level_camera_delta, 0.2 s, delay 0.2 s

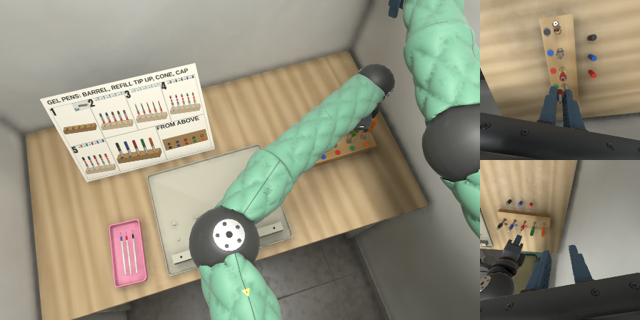R 384 656 657, 19 95 -24, 78 1 63, 30. L 304 889 456, 0 100 -1, 6 1 100, 11. Base. Camera 1068, 0 93 37, 100 0 0

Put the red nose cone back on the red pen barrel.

R500499499 L497513505501499500497 B500500500
